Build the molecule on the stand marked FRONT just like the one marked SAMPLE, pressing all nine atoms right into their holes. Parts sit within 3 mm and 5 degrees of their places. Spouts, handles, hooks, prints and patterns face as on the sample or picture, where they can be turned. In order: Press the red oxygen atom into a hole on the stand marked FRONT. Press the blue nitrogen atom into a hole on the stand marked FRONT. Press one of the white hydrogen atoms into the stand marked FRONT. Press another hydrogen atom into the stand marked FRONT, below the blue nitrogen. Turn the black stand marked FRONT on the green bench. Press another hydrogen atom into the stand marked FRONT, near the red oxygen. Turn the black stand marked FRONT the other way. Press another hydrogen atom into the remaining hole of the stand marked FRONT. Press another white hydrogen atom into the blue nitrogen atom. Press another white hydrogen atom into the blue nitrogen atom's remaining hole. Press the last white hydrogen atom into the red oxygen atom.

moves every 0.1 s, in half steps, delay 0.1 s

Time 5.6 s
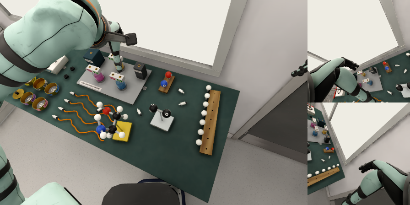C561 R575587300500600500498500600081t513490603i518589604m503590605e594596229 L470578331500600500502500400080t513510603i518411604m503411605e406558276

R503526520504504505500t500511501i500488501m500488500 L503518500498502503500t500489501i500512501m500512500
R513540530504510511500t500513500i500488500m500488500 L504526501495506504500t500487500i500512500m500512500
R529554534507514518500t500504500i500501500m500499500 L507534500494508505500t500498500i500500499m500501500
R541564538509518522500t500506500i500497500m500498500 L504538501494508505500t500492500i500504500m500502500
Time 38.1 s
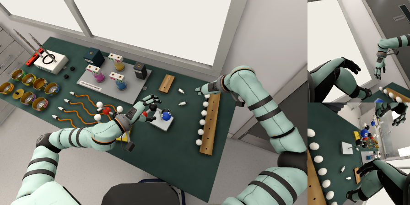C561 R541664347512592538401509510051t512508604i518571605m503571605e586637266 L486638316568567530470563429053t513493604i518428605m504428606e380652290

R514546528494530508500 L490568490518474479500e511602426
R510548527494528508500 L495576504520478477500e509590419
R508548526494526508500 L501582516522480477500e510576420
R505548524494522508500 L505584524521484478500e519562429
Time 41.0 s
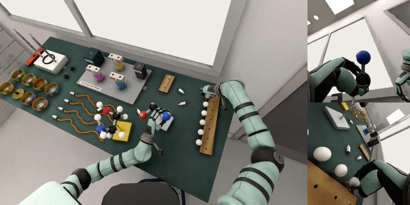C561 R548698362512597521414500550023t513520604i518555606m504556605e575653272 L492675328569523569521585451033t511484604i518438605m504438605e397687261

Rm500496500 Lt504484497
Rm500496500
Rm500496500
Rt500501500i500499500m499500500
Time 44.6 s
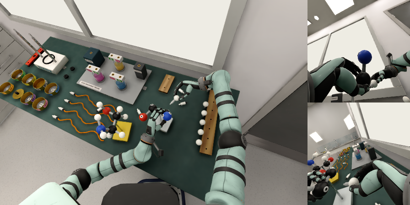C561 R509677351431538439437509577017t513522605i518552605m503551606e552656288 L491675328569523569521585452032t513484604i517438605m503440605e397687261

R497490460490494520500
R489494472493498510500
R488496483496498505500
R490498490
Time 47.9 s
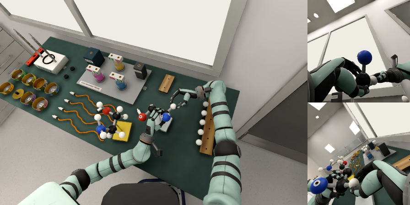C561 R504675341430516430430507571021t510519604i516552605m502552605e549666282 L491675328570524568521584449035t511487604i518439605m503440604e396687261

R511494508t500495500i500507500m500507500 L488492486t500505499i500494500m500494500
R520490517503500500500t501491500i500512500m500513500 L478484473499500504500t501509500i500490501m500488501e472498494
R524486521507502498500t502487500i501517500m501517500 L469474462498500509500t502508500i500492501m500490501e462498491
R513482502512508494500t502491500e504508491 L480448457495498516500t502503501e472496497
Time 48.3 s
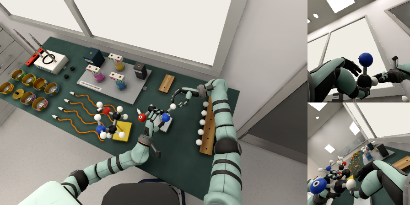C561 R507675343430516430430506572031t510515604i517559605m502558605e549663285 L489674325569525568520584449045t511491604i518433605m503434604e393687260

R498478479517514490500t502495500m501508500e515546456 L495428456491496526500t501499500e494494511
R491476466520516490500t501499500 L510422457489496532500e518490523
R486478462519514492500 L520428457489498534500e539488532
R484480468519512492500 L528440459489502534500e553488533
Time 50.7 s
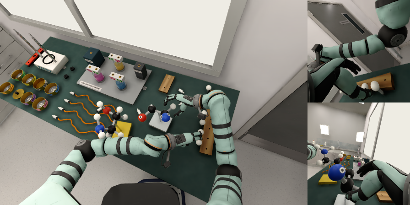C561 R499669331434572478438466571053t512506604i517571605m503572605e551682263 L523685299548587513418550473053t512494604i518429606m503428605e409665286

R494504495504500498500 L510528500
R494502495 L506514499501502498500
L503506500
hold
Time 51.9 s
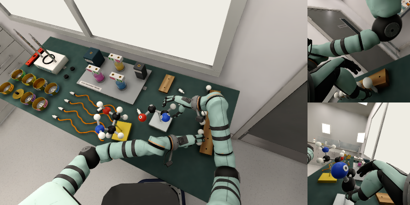C561 R498670331435574480438464569053t512506604i517571605m503572605e549683262 L526693300551585513418553479053t512494604i518429606m503428605e412673279

Le511530466
hold
hold
R488508493t500503500i500497500m500498500 L504510501t500497500i500501499m500502500
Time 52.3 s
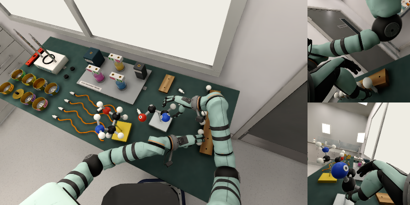C561 R498670331435574480438464569053t512506604i517571605m503572605e549683262 L526693300551585513418553479053t512494604i518429606m503428605e413677274

R478516489500498500500t500506500i500494500m500495500 L513522502t500494500i500503499m500505500
R478516489 L513520502i500504499
R483512492t500505500i500495500m500495500 L507514500t500494500i500505500m500505500
R491506496t500504500i500495500m500495500 L503506500t500495500i500505500m500505500
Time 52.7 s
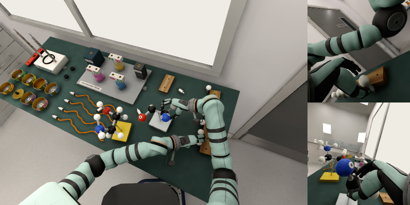C561 R494674329435574480437464569043t513511604i517566605m503567605e547685260 L528698300551585513418553478044t513489604i518432605m503432605e415677274

Rt500504500i500495500m500495500 Lt500496500i500505500m500505500
Rt500504500i500496500m500495500 Lt500496500i500505500m500505500
Rt500504500i500501500m500495500 Lt500496500m500505500
Rt500504500m500495500 Li500504500m500505500
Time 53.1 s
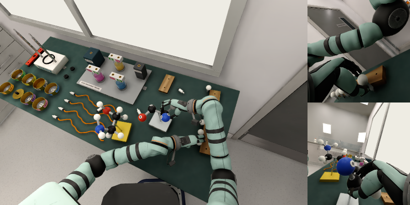C561 R494674329435574480437464569035t513515605i517563605m503562605e546685260 L529698301551585513418553478033t513484604i518438605m503439605e416677274

Rt500502500i500498500m500499500 Lt500496500i500504500m500505500
Rt500507499i500494499m500498499 Lm500505500
Rt500508498i500493499 Lt500496500i500503500m500505500
Rt500510498i500493499m500496499 Lt500496500i500504500m500505500
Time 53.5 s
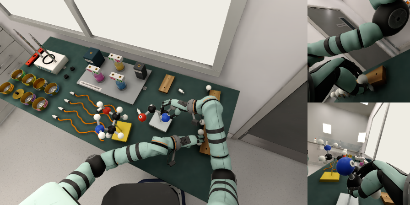C561 R494674329435574480437464569033t513516605i518563605m503561605e546685260 L529698301551585513418553478025t513480604i518442605m503444605e416677274

Rt501510498i500493499 Lt500496500m500505500
Rt501512498i500492499m500495499 Lt500501500i500504500m501500500
R497496498i500491499 Lt500496499i500501500m500502499
Rt501513498m501495499 Lt501490498i500504499m500503498
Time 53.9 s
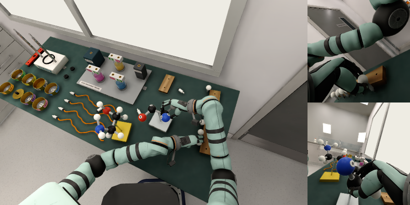C561 R494674329435574480437464569032t513517604i518562605m503561605e546685260 L529698301551585513418553479022t513480605i518445605m503445606e416677274

L495492496t501483496i500507498m500506498
Rt501514497 L488486496502500501500t501483495i500509497
Ri499491498m500495498 L478478496511500506500t501486496i499508498m501506498
L474476495522502511500t501489497i499507498
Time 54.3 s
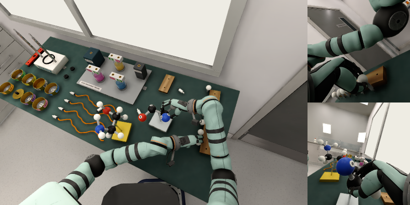C561 R494674329435573480437464569032t513517605i518562605m504560605e546685260 L527697300551585515418553479019t513477604i518445605m503446605e415677274

Rt501515497 L474482495528502513500
L476492499532502514500m500506498
Ri500491498 L477498500534502515500
Rt502516496 L478498499534502515500
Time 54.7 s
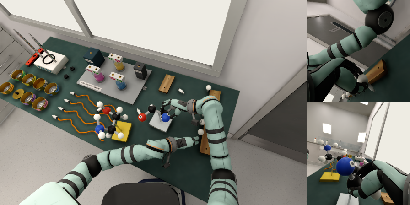C561 R494674329435573480437464569031t513517605i518562605m503560605e546685260 L522694301542584533412547492020t513478604i518445605m503446605e411678274

Ri500490498 L478498499534504515500
Rt502517496m500495499 L477498500532504517500
L477498500532502517500
L479498502534504515500
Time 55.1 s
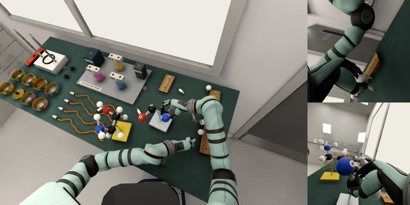C561 R494674329435573480437464569031t513517604i518562605m503560605e546685260 L516694302532577555406535506020t513478604i518445605m503446605e408678274

L478500503532504517500
L476500505532504517500
L478498503532504517500
L478498506532504517500
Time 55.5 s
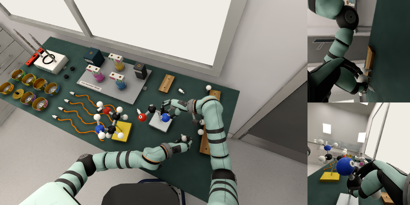C561 R494674329435573480437464569031t513517604i518562605m503560605e546685260 L512694304526566570404522515020t513478604i518445605m503446605e406678275

L478498506531504518500
L479496504531504518500
L479496504531504518500
L478498506533504520500
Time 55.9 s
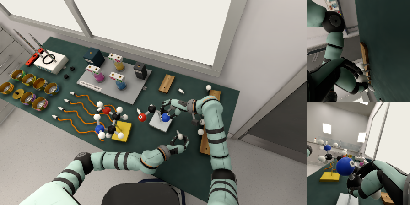C561 R494674329435573480437464569031t513517604i518562605m503560605e546685260 L508694306521550584402504521020t513478604i518445605m503446605e404676276

L481498506531504518500
L482496507531504518500
L480496507531502518500
L481496506531502518500
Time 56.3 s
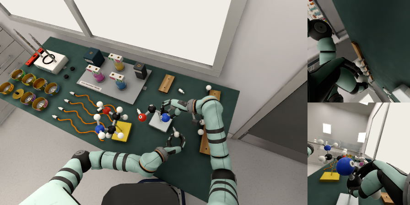C561 R494674329435573480437464569031t513517604i518562605m503560605e546685260 L504693308517531593404485523020t513478604i518445605m503446605e402675278

L482496507533504520500
L482498507533504520500
L484498508530502520500
L485498506530502520500e499486514
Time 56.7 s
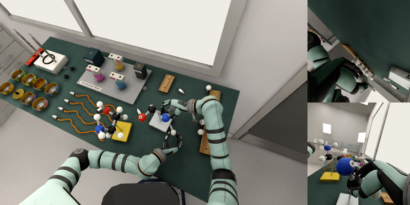C561 R494674329435573480437464569031t513517604i518562605m503560605e546685260 L500692310517510598408465519020t513478604i518445605m503446605e400673280

Re492504501 L484498505530502520500
L485498506530502520500
L487498508531502518500
L488500506531502518500
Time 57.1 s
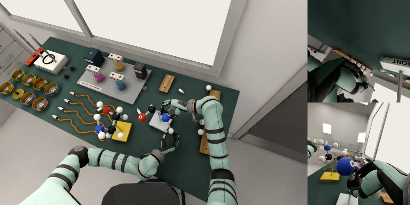C561 R494674329435573480437464569031t513517604i518562605m503560605e545686260 L497692312519487597416447509020t513478604i518445605m503446605e400670283

L486504505532502521500
L486504505532500521500t500489497
L488504506530500520500
L488504506530502520500
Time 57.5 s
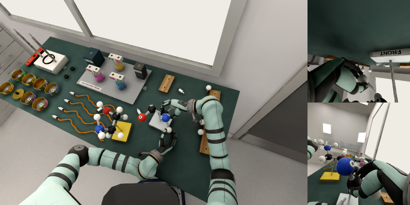C561 R494674329435573480437464569031t513517604i518562605m503560605e545686260 L495693313522470593424435497020t513478604i518445605m503446605e400669283

L490504507528502519500
L490502507527500518500e506488509
L491496508522500514500
L493492510517502510500
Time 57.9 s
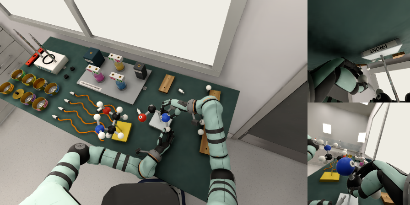C561 R494674329435574480437464569031t513517604i518562605m503560605e545686260 L493693315529455584434427483020t513478604i518445605m503446605e401668285

L495492506511500506500
L498492503
L497492500
hold
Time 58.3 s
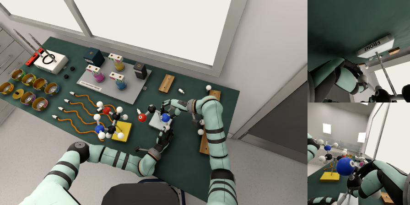C561 R494674329435573480437464569031t513517604i518562605m503560605e545686260 L493692317531450581437426478020t513478604i518445605m503446605e401666286

hold
hold
L498498499504500498500
L499498502505498496500
L499496502
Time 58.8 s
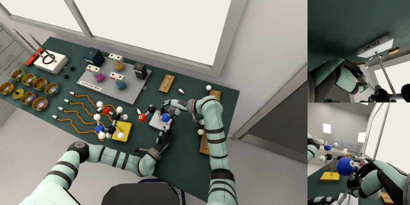C561 R494674329435574480437464569031t513517604i518562605m503560605e545686260 L493692317530449581436427477020t513478604i518445605m503446605e401667285

L498492503501498498500
L498490503
Ri499490498m501494498 L498490503
L496492502
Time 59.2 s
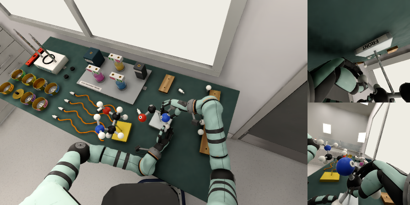C561 R494674329435573480437464569031t513517604i518562605m503560605e545686260 L493691318528448581436427476020t513478604i518445605m503446605e401666286

Lt500488497
L498494499t500487497i500508498
Lt500485496i500509497m501506498
Lt501484496i500510497m501507498
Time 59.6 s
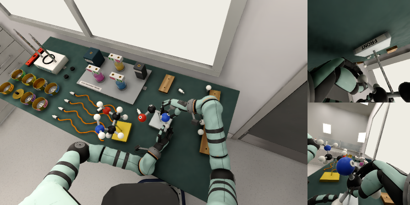C561 R494674329435574480437464569031t513517604i518562605m504560605e545686260 L492690318529448581436427476019t513478604i518445605m503446605e401666286

L499492502
L498490503
L498490503
hold
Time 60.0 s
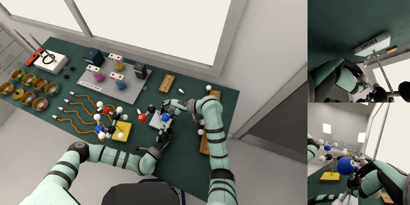C561 R494674329435573480437464569031t513518604i518562605m504560605e545686260 L492690318529448581436427476019t512477604i519445605m504446606e401666286

hold
R499504494t503519495i499485496m500491497 L496486505498500499500t502481494i499512496m500509496
R500508490500502503500t504531488i499477493m500487495 L497480508497500498500t504470487i498519492m500513494
R501510488t505537484i499472490m500484494 L496478509497500498500t505466483i498523490m500515493
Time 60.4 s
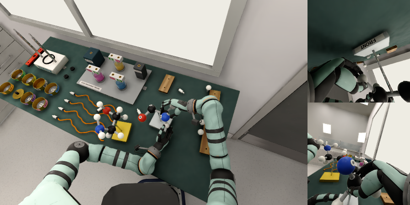C561 R494674329435573480437464569031t513518604i518563605m504561605e545686260 L492689319528449581436427477019t512477604i519445605m504446606e400666286

R500512490502502501500i499471490m501483494 L494478511498500499500t505466483i498524489m501516493
R500516487t505534485i499470489m501481493 L496476512t505466481i499525489
R500518487500500500500t504534484i499470490m501483494 L496474515500500497500t505466482i498526489
R498516489497500500500 Lt505467482
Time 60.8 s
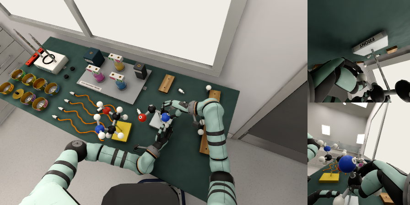C561 R494675328433572482439461569030t513522603i518566605m503564606e545687257 L492688319529451582435427479017t513473603i520443605m504444605e399664287

R496514492t503531486i499470491 Lt505469483i498527489m500518493
Rt503531485i498468490 L498482513503498500500
hold
hold
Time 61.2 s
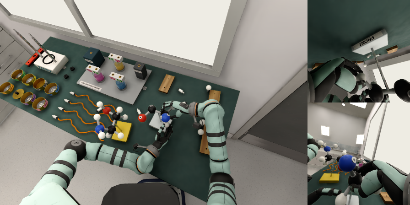C561 R495675328432571482440460570030t514524603i519567606m504566606e545688256 L492687319529452583435427480017t512471602i520442605m503442606e399664288

R494502498t502524490i498475494m500485496 L499492504t504477489i497521493m501514495
R493492502499498494500t501509498i499491499m500495499 L501502498504500501500t501492498i498507499m500506499
R494492501t501500500i500501500m500501500 L502502497t500501500i499499500m501500500
Rt501501499i500503500m500503500 L500500497i499497500m500498500
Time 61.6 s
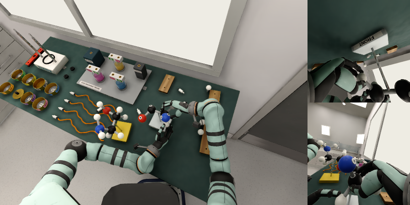C561 R494675328433572481439462569030t513522603i519566606m504564605e545687258 L492688319529451582435427479017t512473603i521443605m503442606e399664287

R500492500t501501499i500504500m500504500 L496502492t500500499i500497500m500497500
R507484500t501500499i500504500m500504500 L492506484i500497500m500497500
R519472504t501495500i500506500m500506500 L487512470497500500500t500506500i500495500m500495499
R530464510502504497500t500486501i499508500m500507500 L480516463490500500500t501514501i499490500m500491499e486510489
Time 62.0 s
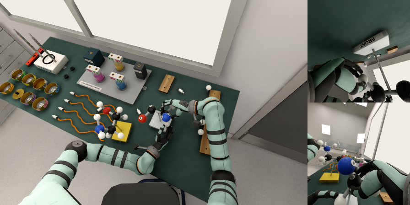C561 R496673329434572481439462569037t513520603i519570606m504569606e548685259 L491689317529451582435427479022t512474602i520439606m503439606e398666286

R534470515502512491500t500487502i499505500m500504500 L470510470480500497500t501517502i498488500m500489499e470498497
R530480517502518487500i499501500m500500499 L462496484469500494500t501514502i498492500
R525490516504520485500i499497500m500498500 L460484490465502494500
R521494516504520485500t500499500i500496500e503498502 L460476490464502495500t500504500
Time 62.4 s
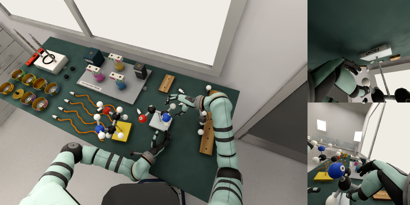C561 R502668332437576487442465574055t513507605i518576606m504573605e552682261 L486691312529463588434425490048t512489604i519428606m503429605e393665285

R519498514504518485500e499500502 L464470485464500498500
R519500514504518485500 L467464480464500501500
R518502513505518486500 L472458477464502505500
R517504510505516486500 L476458475466502509500
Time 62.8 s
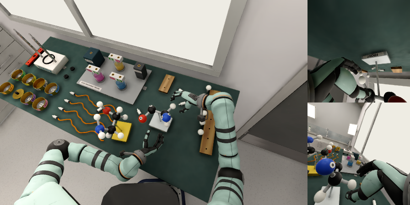C561 R507668336444583497450469581053t513507605i518572606m504572606e553682261 L478686310529489595433427512053t512493604i518428606m503427605e382658287

R518506509506514489500 L483458480466500512500e491440528
R518506509506514489500 L490458487466500515500
R518506509507512488500 L498460496468500516500
R520508507508512489500 L505462504468500519500
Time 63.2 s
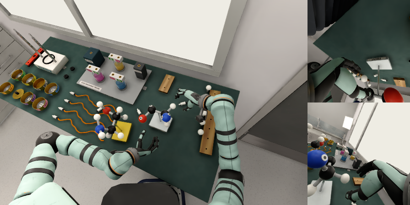C561 R512671340453588508457470585053t513507605i518572606m504572606e553683259 L474678305530520593441427535053t512493604i518428606m503427605e381642295

R520510507509512492500 L510464513470500523500
R521510506509510492500 L514466518470500523500
R522510504509508492500e488512489 L518470523470500523500
R522512504509508492500 L517472528472502524500
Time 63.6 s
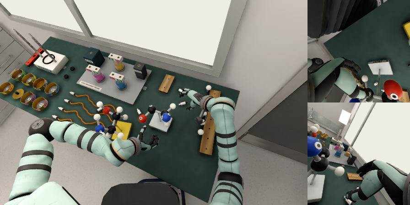C561 R517673342460590516462468586053t513507605i518572606m504572606e552684257 L476672308526542587452428549053t512493604i518428606m503427605e386628299

R525516504512508491500 L516474529472502524500
R530516503512506491500 L513476530472502524500
R535518504513504492500 L509480532472502524500
R540522503516504492500 L506484535472504524500
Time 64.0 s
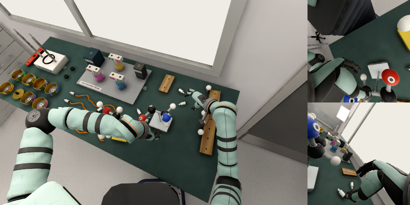C561 R524678343467591526464462585053t513507605i518572606m504572606e550688252 L480667315516565574467433566053t512493604i518428606m503427605e397612302

R544524501516502492500 L502486537472504524500
R551526499516500492500e498508476 L497488538474506525500
R557526498516498495500e501506478 L494492538475506524500
R557526501516496495500e508502483 L491494538473506522500
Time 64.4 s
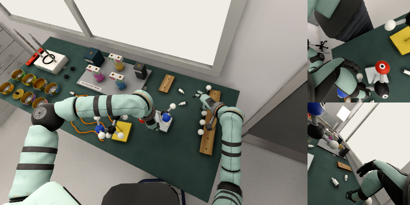C561 R535684344472588537462454580053t513507605i518572606m504572606e550690246 L480666324504581558482444581053t512493604i518428606m503427605e408609302

R552528501514496495500e508500489 L492500537476506519500
R542528504512496497500e504500495 L492506534481504516500
R524524505508498496500 L492512524487502510500
R505520506 L493514512494500505500
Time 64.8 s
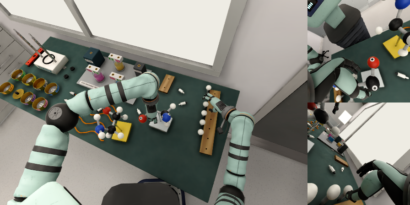C561 R546690345473585545459448575053t513507605i518572606m504572606e551690244 L479667331495590544492456589053t512493604i518428606m503427605e417610301

R496512505501500498500 L494510505
R494502501 L496504502500500500500
R496498499 L498500499500500500500
hold
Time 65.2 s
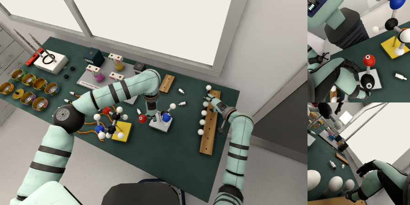C561 R546693347474585546458447574053t513506605i518572606m504572606e550690244 L478670333493591540493459591053t512493604i518428606m503427605e420613301

hold
hold
L493508502t500497500i500502500m501503500
L488520509t500494500i500504500m501505500
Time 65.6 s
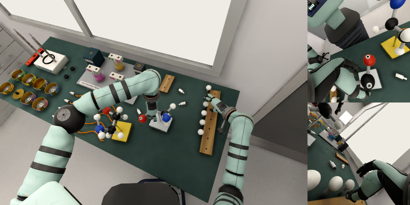C561 R546693347474585546458447574053t513506605i518572606m504572606e550690244 L478670333493591541493459591053t512493604i518428606m503427605e420613301

L491522508
L496516505t500495500i500504500m500505500
L499506502502500501500t500496500i500504500m500505500
Lt500496500i500505500m500505500
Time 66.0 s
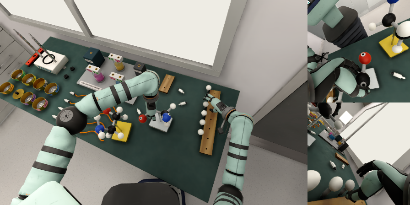C561 R546693347474585546458447574053t513506605i518572606m504572606e550690244 L477674335493591540493459591043t512488604i518432606m504432605e420616301

L497496498t500496500i500505500m500505500
L497496498500498500500t500496500i500506500m500505500
L496498495500494500500t500501500i500506500m500505500
L496498495500488500500t500499500i500502500m500501500
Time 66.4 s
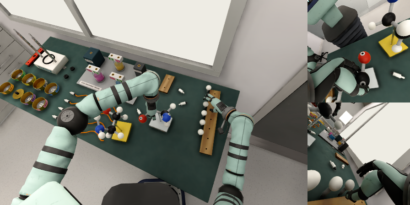C561 R546693347474585546458447574053t513506605i518572606m504572606e550690244 L477675335492591541493459591035t512485605i518437606m504437605e421616301

L496496492500478500500t501489498i499506498m500502499
L497496490501468498500t502479495i499510497m500504498
L497496488501464498500t503473493i499514496m500507498
L498496486500462500500t503482496i499509498m500505498
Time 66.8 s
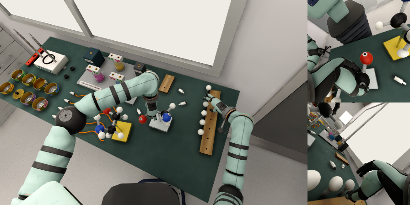C561 R546693347474585546458447574053t513506605i518572606m504572606e550690244 L476675334486591539478458588033t512484604i518440605m504438605e419615301

L501498486500462500500t504481496i499510498m500506499
L504498485500462500500t505479495i499512497m500507498
L504498485500460500500t507476493i499513497m500508498
L504500488501460498500t508475493i499512497e490488500
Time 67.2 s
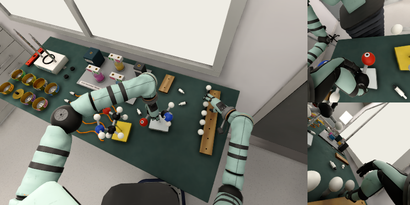C561 R546693347474585546458447574053t513506605i518572606m504572606e550690244 L476674331474591533452458577031t508484604i518441605m504439605e416613302

L504500488500462497500i499511497
L505500486498462499500t511475494
L507500488500460500500
L508500489501458498500
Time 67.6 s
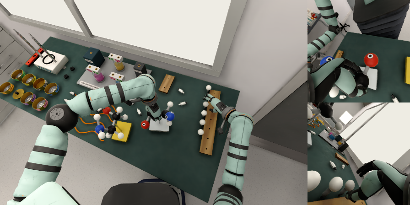C561 R546693347474585546458447574053t513506605i518572606m504572606e550690244 L476674329467591525434459563031t506484604i519443605m504440605e415611302

L510500490501460498500t514475493m499506498
L511502488500460497500
L513502490500458497500t518474493i498509497
L512502491500458500500e504486498
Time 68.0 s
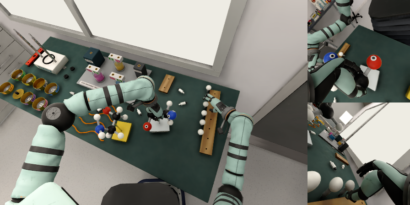C561 R546693347474585546458447574053t513506605i518572606m504572606e550690244 L477674327461591515419458541030t504485603i519444605m503440604e413608302

L513504492500458500500t521473493i498507498e505484496
L513504492500460497500m500503500e504486498
L513504492500458497500e501490498
L515504496500456497500t509473494i499509497m499503499e504490498
